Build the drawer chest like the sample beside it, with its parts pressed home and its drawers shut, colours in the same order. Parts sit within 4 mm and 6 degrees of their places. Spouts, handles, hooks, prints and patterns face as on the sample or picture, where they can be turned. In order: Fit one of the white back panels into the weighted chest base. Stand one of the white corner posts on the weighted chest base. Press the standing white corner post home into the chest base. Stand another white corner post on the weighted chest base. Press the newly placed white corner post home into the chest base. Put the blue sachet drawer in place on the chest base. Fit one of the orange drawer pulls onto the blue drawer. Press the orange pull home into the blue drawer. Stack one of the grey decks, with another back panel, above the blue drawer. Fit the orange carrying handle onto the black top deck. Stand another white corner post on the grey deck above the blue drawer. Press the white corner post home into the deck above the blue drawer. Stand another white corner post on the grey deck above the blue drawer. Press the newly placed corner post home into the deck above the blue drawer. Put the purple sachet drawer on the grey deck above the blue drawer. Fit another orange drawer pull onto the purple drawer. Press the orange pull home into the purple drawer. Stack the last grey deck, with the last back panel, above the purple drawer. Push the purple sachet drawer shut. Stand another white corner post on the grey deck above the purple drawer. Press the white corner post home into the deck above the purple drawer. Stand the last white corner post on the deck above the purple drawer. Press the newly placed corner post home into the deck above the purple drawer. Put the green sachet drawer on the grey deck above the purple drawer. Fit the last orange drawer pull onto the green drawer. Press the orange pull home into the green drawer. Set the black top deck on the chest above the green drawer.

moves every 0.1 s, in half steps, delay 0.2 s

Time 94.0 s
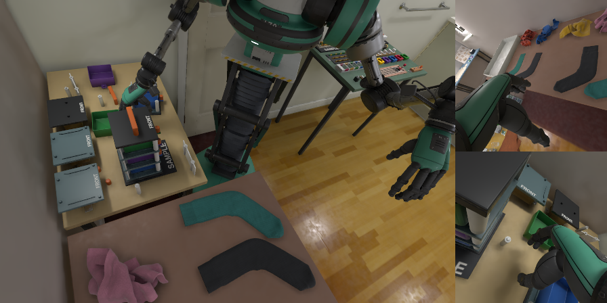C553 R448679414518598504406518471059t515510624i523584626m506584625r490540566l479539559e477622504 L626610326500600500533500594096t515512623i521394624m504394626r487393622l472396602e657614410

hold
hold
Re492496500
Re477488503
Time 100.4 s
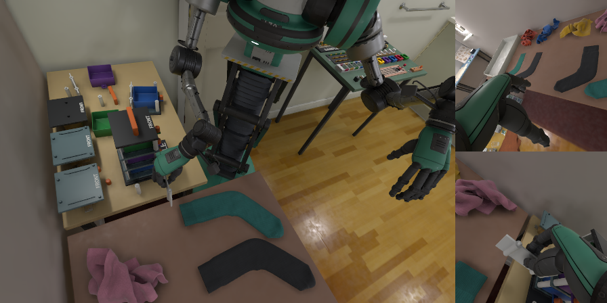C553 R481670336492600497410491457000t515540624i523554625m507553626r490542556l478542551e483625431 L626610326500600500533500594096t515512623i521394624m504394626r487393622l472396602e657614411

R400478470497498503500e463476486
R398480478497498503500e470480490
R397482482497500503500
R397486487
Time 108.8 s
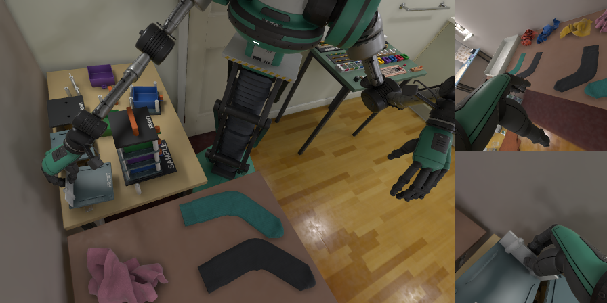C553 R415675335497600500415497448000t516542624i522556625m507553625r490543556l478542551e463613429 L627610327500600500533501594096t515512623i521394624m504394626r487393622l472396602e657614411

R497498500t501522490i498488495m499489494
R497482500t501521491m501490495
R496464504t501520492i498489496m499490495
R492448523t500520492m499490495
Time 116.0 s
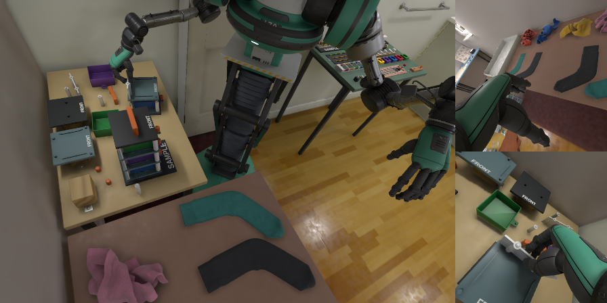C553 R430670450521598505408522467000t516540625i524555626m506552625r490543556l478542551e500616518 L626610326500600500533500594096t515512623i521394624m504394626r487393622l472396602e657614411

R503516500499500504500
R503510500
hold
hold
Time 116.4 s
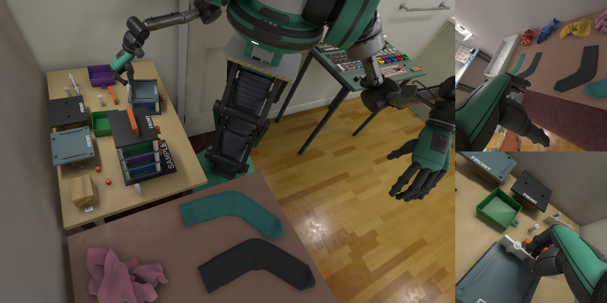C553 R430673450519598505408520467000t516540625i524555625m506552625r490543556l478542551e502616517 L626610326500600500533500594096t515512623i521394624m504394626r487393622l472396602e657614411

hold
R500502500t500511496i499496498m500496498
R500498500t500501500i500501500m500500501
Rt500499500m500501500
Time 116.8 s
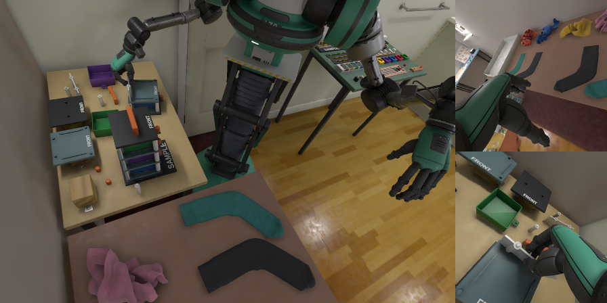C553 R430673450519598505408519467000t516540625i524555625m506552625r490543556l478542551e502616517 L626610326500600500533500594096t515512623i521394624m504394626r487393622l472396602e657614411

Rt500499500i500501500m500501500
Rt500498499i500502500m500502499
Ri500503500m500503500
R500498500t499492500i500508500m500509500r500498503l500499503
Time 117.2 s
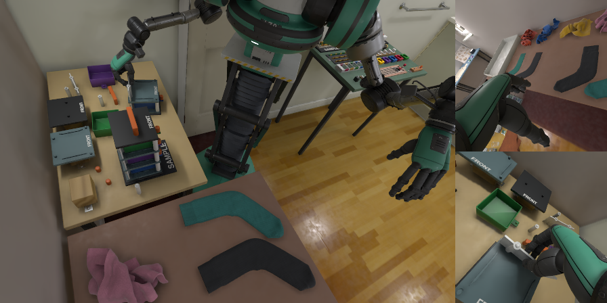C553 R430672450519598505408520467003t516537625i524556625m506554626r490543556l478542551e502616517 L626610326500600500533500594096t515512623i521394624m504394626r487393622l472396602e657614411

R500494500t499488500i500512500m500514500r500497504
R500482500t499484500i500516500m500517500r500498506l501498506
R496468501t500485500i500514500m500515500
R479462504500498503500l500500503
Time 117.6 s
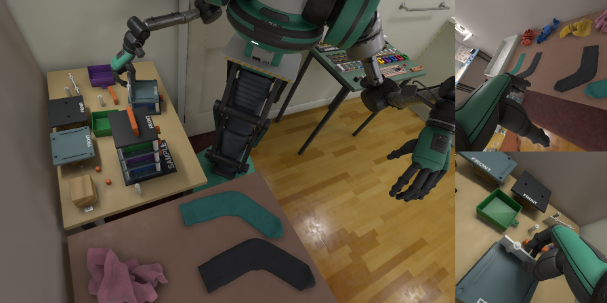C553 R431672450519598505408520467023t515528625i524567625m506566625r490540559l478540554e502616518 L626610326500600500533500594096t515512623i521394624m504394626r487393622l472396602e657614411

R458466506499494504500t500495500i500503500r500500502l500500502
R438490506497488508500r500500502
R425516507494482514500r500500502
R429542514493480518500r500500502l501500501
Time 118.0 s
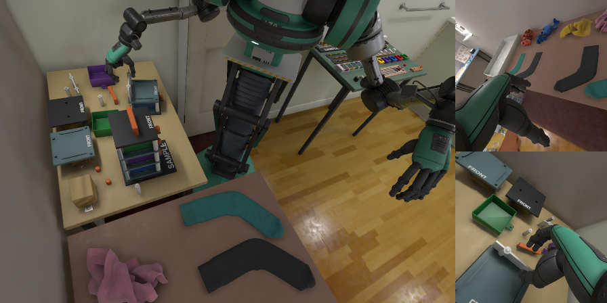C553 R424665451517598505408517464047t515516625i524578625m506578625r490540564l478539558e496615518 L627610326500600500533500594096t515512623i521394624m504394626r487393622l472396602e657614411

R445558521492482520500
R469564520493486516500
R486562514496492510500
R494552506
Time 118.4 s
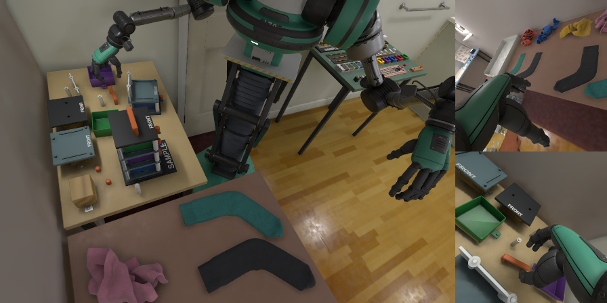C553 R410674454504600501413504452047t515515625i524577625m506578625r490540566l479539559e494615518 L626610326500600500533500594096t515512623i521394624m504394626r487393622l472396602e657614411

R499540501
R500522500
R500508500
hold
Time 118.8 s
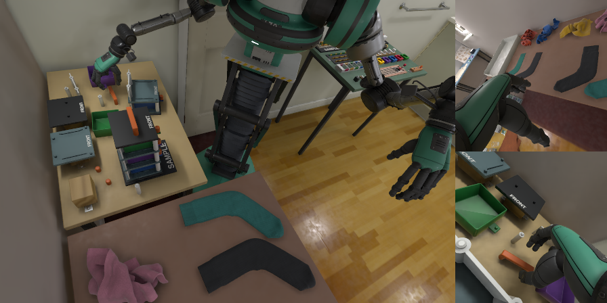C553 R409685455502600500414501449047t515515625i524577625m506578625r490540566l479539559e494617517 L626610326500600500533500594096t515512623i521394624m504394626r487393622l472396602e657614411

hold
R501508499500498500500t500503500i500497500m500497500
R503520497t500506500i500495500m500495500
R501528499i500495500m500495500
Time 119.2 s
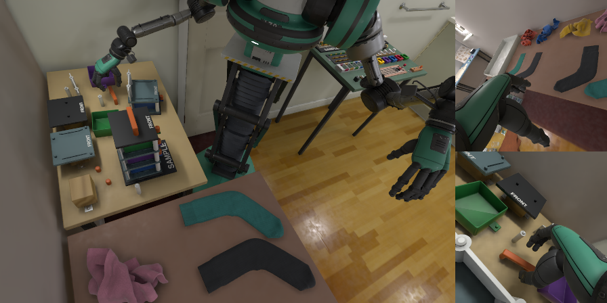C553 R409685455501600500414501449047t515516625i524577625m506578625r490540566l479539559e494617517 L626610326500600500533500594096t515512623i521394624m504394626r487393622l472396602e657614411

R500532500t500505500i500495500m500495500
R500528500t500505500i500495500m500495500
R500522500i500495500m500495500
R501512501t500505500i500494500m500495500
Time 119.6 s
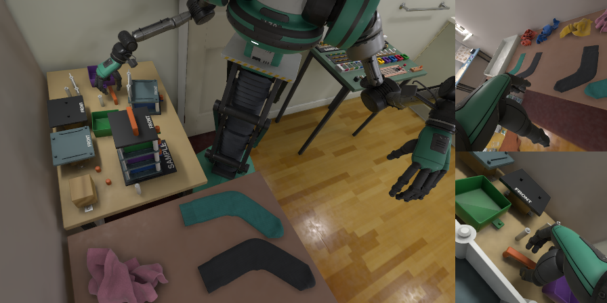C553 R410691455502600500414501449034t515522625i524571626m506571625r490540566l479539559e494618515 L626610326500600500533500594096t515512623i521394624m504394626r487393622l472396602e657614411

R500506500t500505500i500494500m500495500
Rt500505500i500494500m500495500
Rt500505500i500494500m500495500
Rt500505500i500494500m500495500
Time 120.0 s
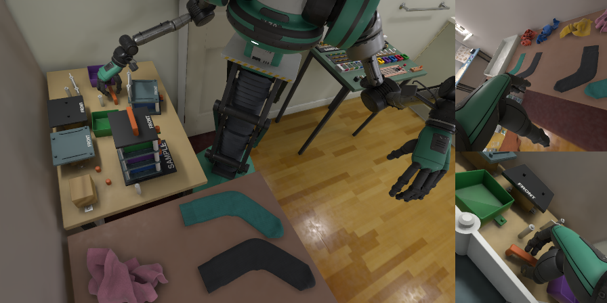C553 R410694455501600500414501449021t515528625i524564626m506565625r490540566l479539559e494619514 L626610326500600500533500594096t515512623i521394624m504394626r487393622l472396602e657614411

Rt500505500i500494500m500495500
Rt500501500i500497500m500495500
Rt500503499m500499499
Rt501510497i499495498m500497498r500500499
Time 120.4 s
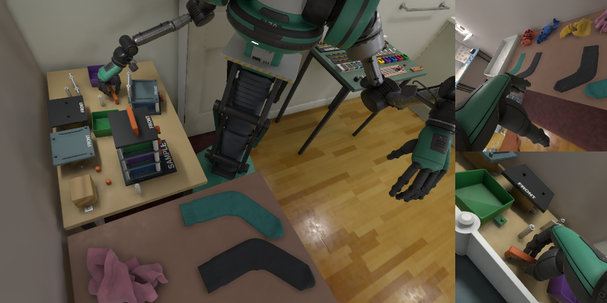C553 R410694455501600500414501449012t515531625i524558626m506559626r490540566l479539559e494619514 L626610326500600500533500594096t515512623i521394624m504394626r487393622l472396602e657614411

Rt501517495i498493497m500495497r500500497l500500497
Rt502520493i498490496m499492496
Rr500500497l501500497
R500496500t502518494r500500497l501501498
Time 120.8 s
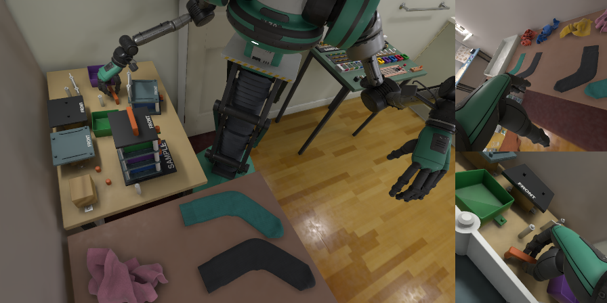C553 R410694455501600500414501449010t515533625i524557626m506559625r490540564l479539558e494619514 L626610326500600500533500594096t515512623i521394624m504394626r487393622l472396602e657614411

R500482500l501501498
R497464497m500492497r500500497l500500498
R489448483499502501500l500500498
R479440468r500501497l500500498
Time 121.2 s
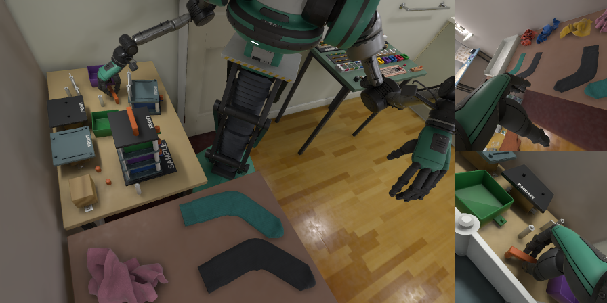C553 R410691455501600500414501449010t515533624i524557626m506559625r490540561l479540555e494618515 L626610326500600500533500594096t515512623i521394624m504394626r487393622l472396602e657614411

R466438449500504500500
R459440436500506500500r500501498l500501498
R459444428497508503500e449518460
R462448425497512503500
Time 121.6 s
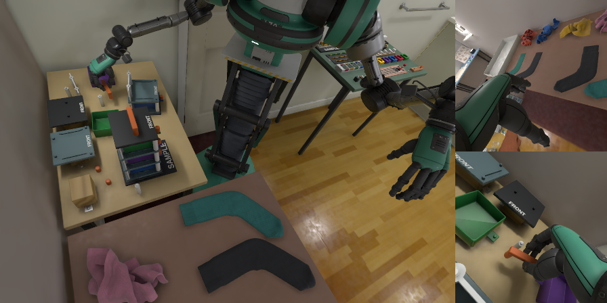C553 R404679447501600499413500451010t515533624i524557626m506559625r490541558l479540552e487620511 L626610326500600500533500594096t515512623i521394624m504394626r487393622l472396602e657614411

R457458424497512503500t503518494r500501499l500501499
R450466425497510503500
R445476425497508503500
R443486429497506503500r499501499
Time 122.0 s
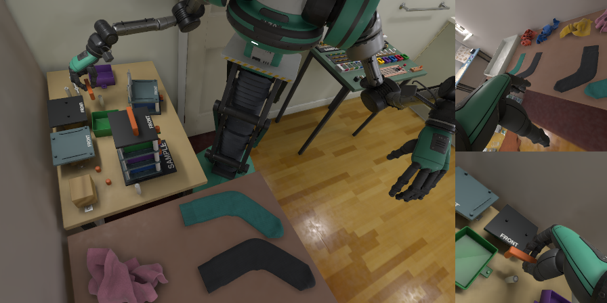C553 R395669430499600498409498458010t515533624i524557626m506559625r490542556l478542551e476624499 L626610326500600500533500594096t515512623i521394624m504394626r487393622l472396602e657614410

R449500441499504501500
R462516453499502501500
R479528473
R493532490
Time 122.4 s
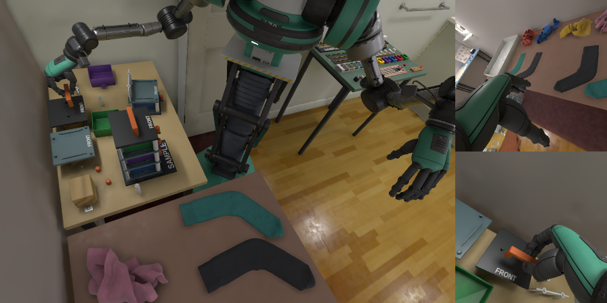C553 R383668416498600497408497461010t515533624i524557626m506559625r490543556l478542550e466624486 L626610326500600500533500594096t515512623i521394624m504394626r487393622l472396602e657614410

R500522500
hold
hold
hold
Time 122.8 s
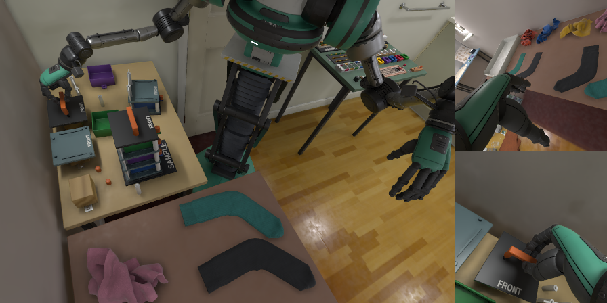C553 R381673414497600496408496461010t515533624i524557626m506558625r489543555l478542550e466625484 L626610326500600500533500594096t515512623i521394624m504394626r487393622l472396602e657614410

R500504500501502501500
R500506500503502500500
R501508499
R500508500
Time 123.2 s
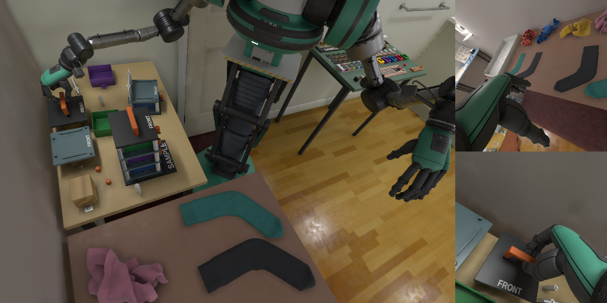C553 R381674414497600497408496462010t515533624i524557626m506558625r489543555l478542550e466625484 L626610326500600500533500594096t515512623i521394624m504394626r487393622l472396602e657614410

R500508500
R500510500
R500512500
R500512500
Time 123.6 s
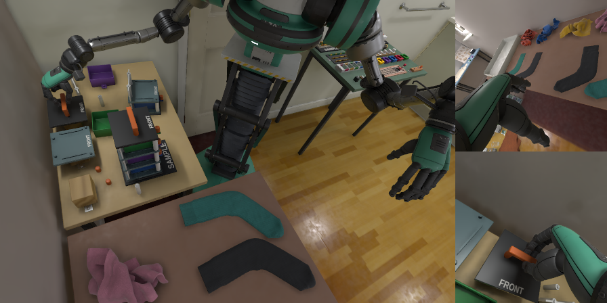C553 R382675414497600497408496462010t515533624i524557626m506558625r489543555l478542550e466625483 L626610326500600500533500594096t515512623i521394624m504394626r487393622l472396602e657614410

R500508500
hold
hold
hold
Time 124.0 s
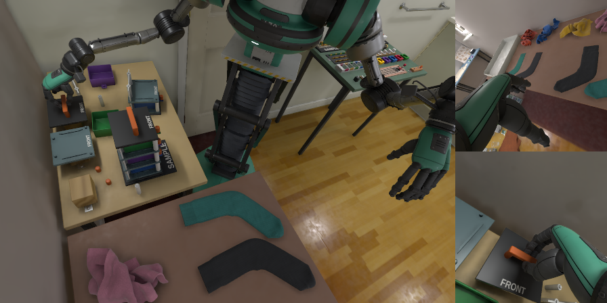C553 R382677414497600497408496462010t515533624i524557626m506558625r489543555l478542550e466626483 L627610326500600500533500594096t515512623i521394624m504394626r487393622l472396602e657614410

R500502500t501509497i499495498m500496498
R500500500t500501500i500500501m500499500
Rt500499500i500501500m500501500
Rt500498500i500501500m500502500
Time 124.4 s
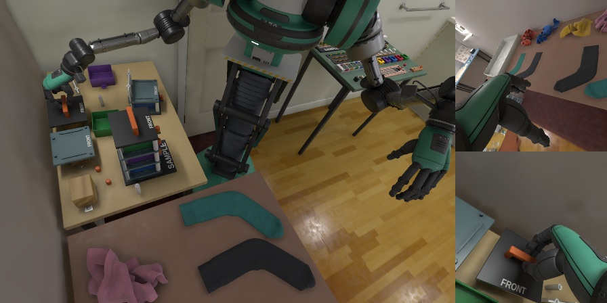C553 R382677414497600497408496462010t515533624i525558626m506559625r489543555l478542550e466626483 L626610326500600500533500594096t515512623i521394624m504394626r487393622l472396602e657614410

R501500501t500498500i500502499m500502500
Rt500498500i500503500m500503500
R500498500t500493500i500511499m500508500r500500503l500499503
R500494500t500488500i499515500m500512500r500499504
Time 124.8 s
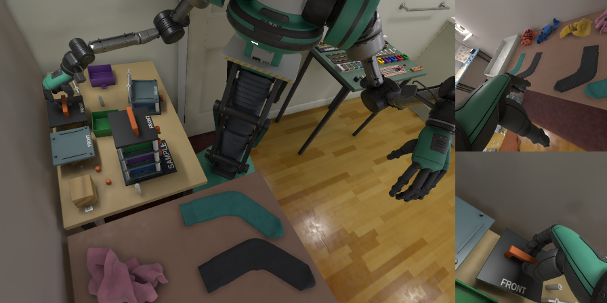C553 R382677414497600497408497462015t515530625i525560626m506561626r489543555l478542550e467626483 L626610326500600500533500594096t515512623i521394624m504394626r487393622l472396602e657614410

R500478500t500485500i499516500m500515500r500498507l501498506
R501464501t500490500r500499503l501499503
R517468508500498503500r500500502l501498503
R531484517500494506500r500500502l501499503
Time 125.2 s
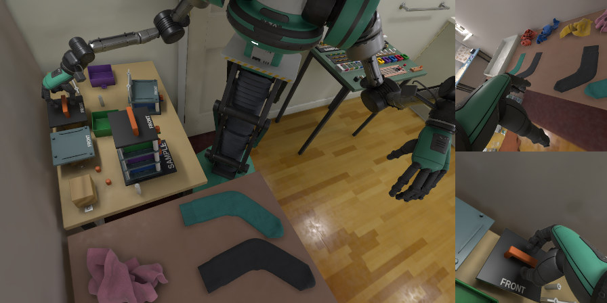C553 R382674414497600497408496462044t515517625i524577626m506576626r490541561l478540555e466625484 L626610326500600500533500594096t515512623i521394624m504394626r487393622l472396602e657614410

R537498520499492504500
R531506517500494503500r500500502
R518508510r500500502l500500501
R504502501500498500500
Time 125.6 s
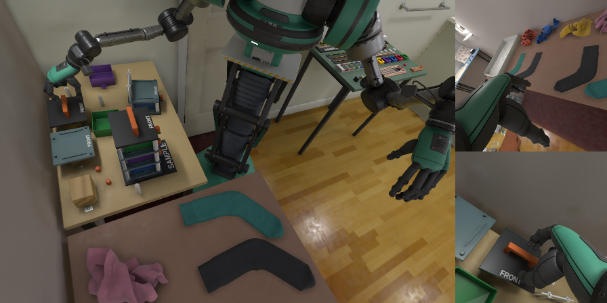C553 R388671417494600496409493459050t515514625i524579626m506579626r490541564l479539558e472626491 L626610326500600500533500594096t515512623i521394624m504394626r487393622l472396602e657614410

hold
R500500500
hold
R500504500
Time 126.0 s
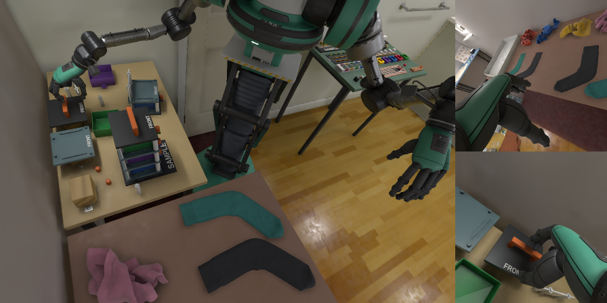C553 R389672418494600497410493457050t515514625i524579626m506579626r490541565l479539559e472626491 L626610326500600500533500594096t515512623i521394624m504394626r487393622l472396602e657614410

R499508499
R500512500
R501516501
R503520503
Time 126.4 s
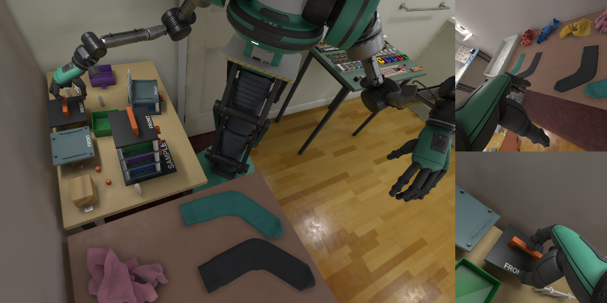C553 R389673418494600497410493457050t515514625i524579626m506579626r490541565l479539559e472626491 L626610326500600500533500594096t515512623i521394624m504394626r487393622l472396602e657614410

R507526504503500497500m500501500
R508534506
R508544506504500493500
R507546507e497498500
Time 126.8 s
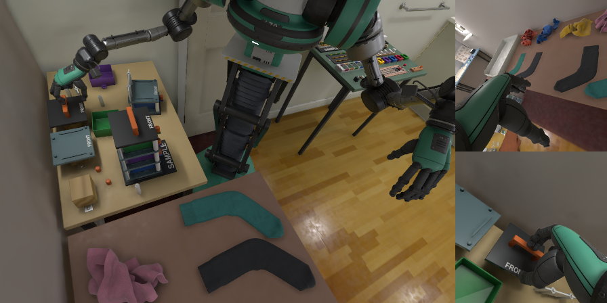C553 R389674418492600496410491457051t515514625i524580625m506580625r490541565l479539559e473627491 L627610326500600500533501594096t515512623i521394624m504394626r487393622l472396602e657614410

R507548507508500489500i500498500
R506548506i500497500m500498501
Rm500497502
Ri500496501
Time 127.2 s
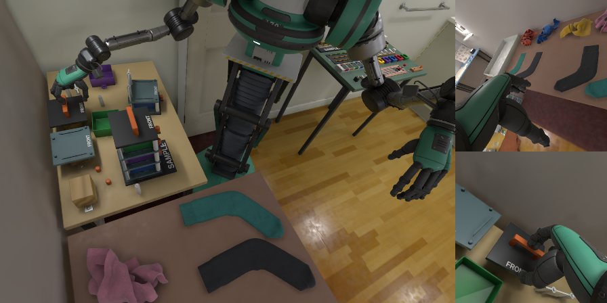C553 R390675418491599495410490457052t515514625i523582625m506581624r490541565l479539559e473626492 L628610327499600500533501594096t515512623i521394624m504394626r487393622l472396602e657614411

Ri500495501m501497502
R506546506t500503500i500496501
R504532504506500489500t500501500i500499501m500500501
R501518501504500490500t501511499i500494500m500495500
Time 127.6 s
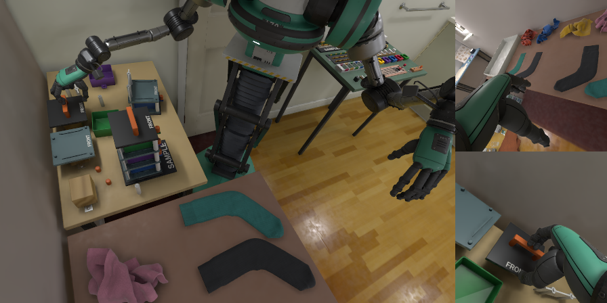C553 R390675418490599495410489457052t515514625i523581625m506581625r490541565l479539559e473626492 L627610327499600500533501594096t515512623i521394624m504394626r487393622l472396602e657614411

R496508499503500492500t502524495i499486499m500488498r500500497l501501498
R494498497t503537488i499479496m500480495
R500482500t499492501i500497500m500499501r500499501l500500501
R506468503r500500502
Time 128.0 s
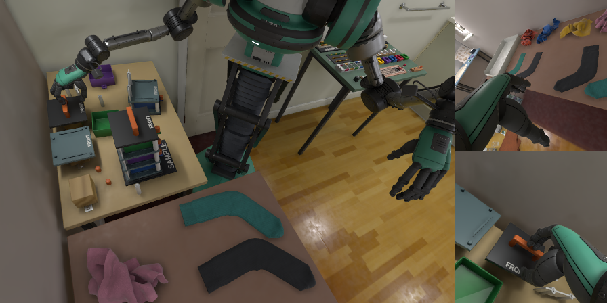C553 R389674418492600495410491457028t516532622i523577625m506573624r490541564l479539558e473626492 L626610326500600500533500594096t515512623i521394624m504394626r487393622l472396602e657614411

R514464517501502499500r500500502
R525474534501506499500r500500501
R535498555501510496500t500497500m500501500
R537516571501514496500
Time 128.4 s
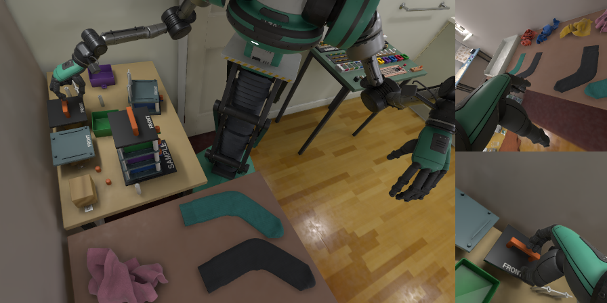C553 R391668420494600497409493458041t515519624i523575625m506575625r490540565l478539560e475625495 L626610326500600500533500594096t515512623i521394624m504394626r487393622l472396602e657614410

R535524578503516494500
R531524573503516494500
R523532554501512496500
R516542533
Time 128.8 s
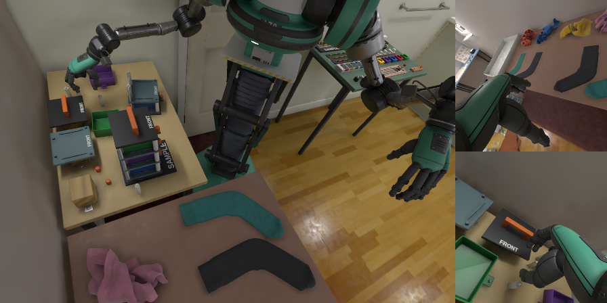C553 R399671435497600498405496468043t515518624i523576625m506576625r490540566l478539560e486625503 L626610326500600500533500594096t515512623i521394624m504394626r487393622l472396602e657614411

R509544514501502499500e513502504
R501540504e504502499
R499522499e500502497
hold
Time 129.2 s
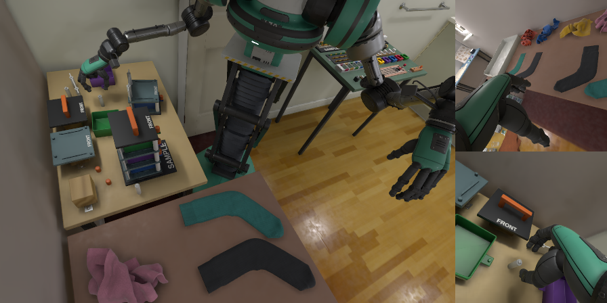C553 R402680442498600499404498472043t515518624i523576625m506576625r490540566l478539560e490626504 L626610326500600500533500594096t515512623i521394624m504394626r487393622l472396602e657614410

R500500500
hold
R500500500t500503500i500497500m500497500
R500510500t500509500i500492500m500492500
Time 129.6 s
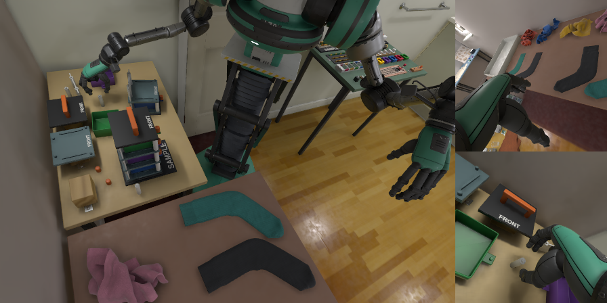C553 R402682442498600499404498472043t515518624i523576625m506576625r490540566l478539560e490626504 L626610326500600500533500594096t515512623i521394624m504394626r487393622l472396602e657614410

R499520501499500501500t500512500i500488500m500488500
R499526501t500511500i500488500m500488500
R500530500t500510500i500489500m500489500
R500528500t500503500i500494500m500495500
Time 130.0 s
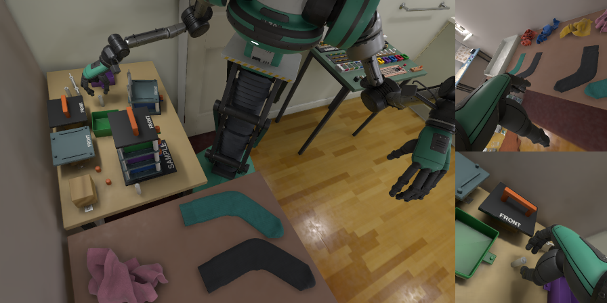C553 R402685442498600499404498472024t515527624i524566626m506566625r490540566l478539560e491626503 L626610326500600500533500594096t515512623i521394624m504394626r487393622l472396602e657614410

R500520500t500503500i500496500m500496500
R500512500i500498499m500499499
R500508500t501507498i499496498m500496498r500500499l501500499
Rt501513495i499494497m500494497r500500497l501500497
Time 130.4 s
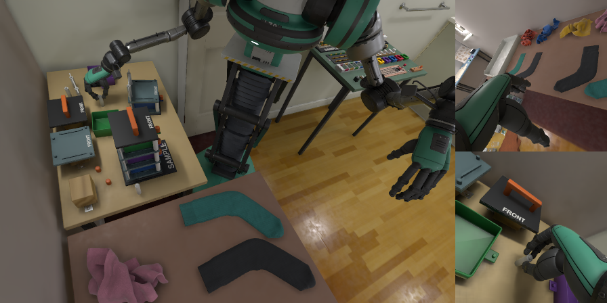C553 R402690442498600499404497472010t515533625i524558626m506558626r490540566l478539560e491627502 L626610326500600500533500594096t515512623i521394624m504394626r487393622l472396602e657614410

Rt502515495i499493498
Rm499494497r500500497l501500497
Rt501513496r500500497l501501497
hold
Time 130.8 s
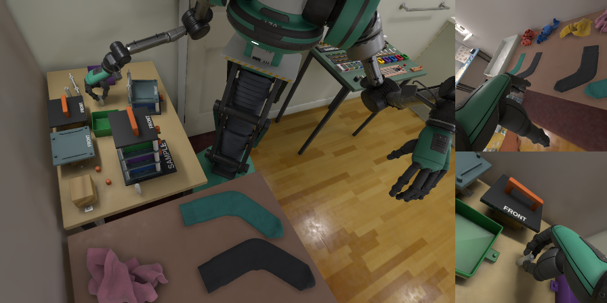C553 R402690442498600499404497472007t515535624i524557625m506557624r490540563l479539557e491627502 L626610326500600500533500594096t515512623i521394624m504394626r487393622l472396602e657614410

Rm500494498r500500497l500500498
Rr500501497l500500498
hold
hold
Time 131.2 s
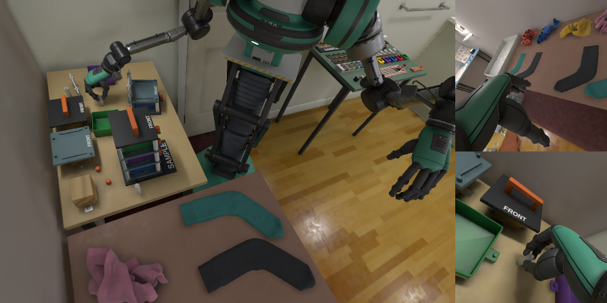C553 R402690442498600499404497472006t515536624i524556625m506557624r490540560l479540554e491627502 L626610326500600500533500594096t515512623i521394624m504394626r487393622l472396602e657614410

R500478500r500501498l500501498
R500452500
R500428500
R500412500r500501499l500501499
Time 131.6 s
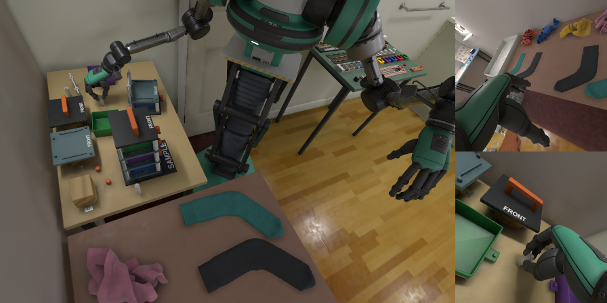C553 R402687442498600499404497472006t515536624i524556625m506557625r490541557l479540552e491626503 L626610326500600500533500594096t515512623i521394624m504394626r487393622l472396602e657614410

R499400499
R499396501e475482520
R500394503501498499500
R499394507500496500500
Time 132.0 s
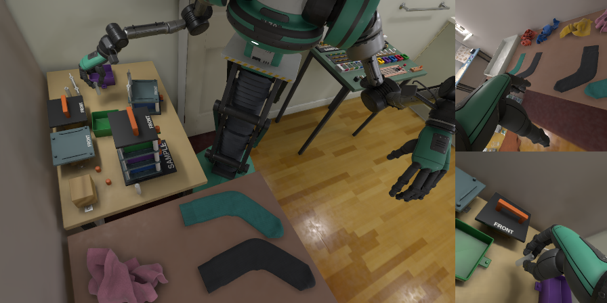C553 R401668442497600499404497472006t515536624i524556625m506557625r490542556l478541551e488623507 L626610326500600500533500594096t515512623i521394624m504394626r487393622l472396602e657614410

R499394513500492500500
R499396521500488500500
R497398531499480499500
R496404541499474499500
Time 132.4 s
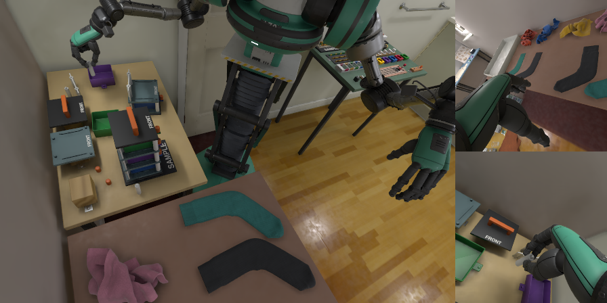C553 R401645444497600499405497468006t515536624i524556625m506557625r490542556l478542551e483619511 L626610326500600500533500594096t515512623i521394624m504394626r487393622l472396602e657614410

R496418552499470501500
R496432558499466501500
R500446559499464499500
R504456555499462499500
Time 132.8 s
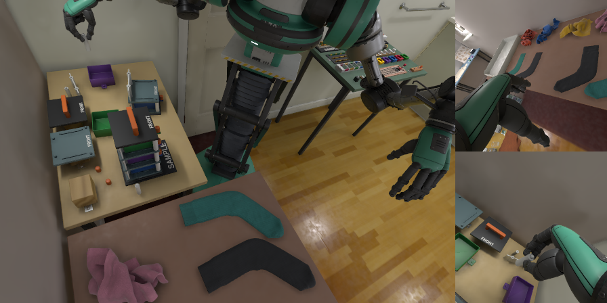C553 R400626454497600497413496450006t515536624i524556625m506557625r490542556l478542551e481613516 L626610326500600500533500594096t515512623i521394624m504394626r487393622l472396602e657614410

R509468554499462499500e506480520
R513476549499464499500
R520488545497464500500
R527500541497462500500
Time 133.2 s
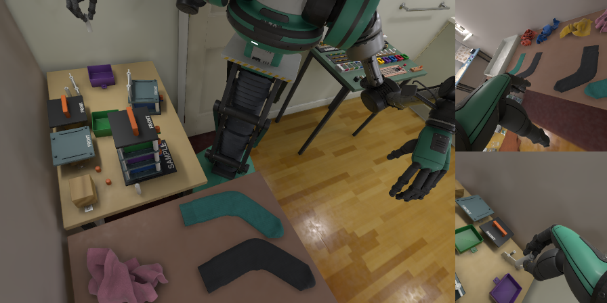C553 R402617466499600495430495428006t515536624i524556625m506557625r490542556l478542551e482610520 L626610326500600500533500594096t515512623i521394624m504394626r487393622l472396602e657614410

R534514537500462500500
R541528532501464499500
R550542524501464499500
R557550517501464499500
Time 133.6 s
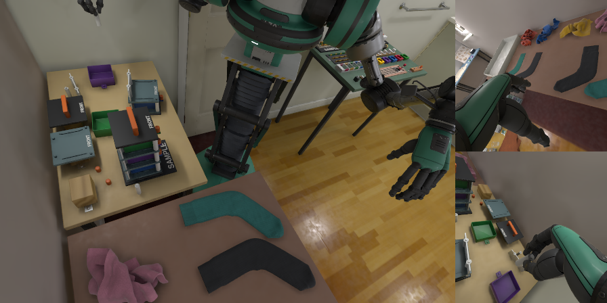C553 R408618474500600493453494412006t515536624i524556625m506557625r490542556l478542551e487610521 L626610326500600500533500594096t515512623i521394624m504394626r487393622l472396602e657614410

R565554508501462499500
R571558503501462499500
R579560494501464499500
R582562489501466499500
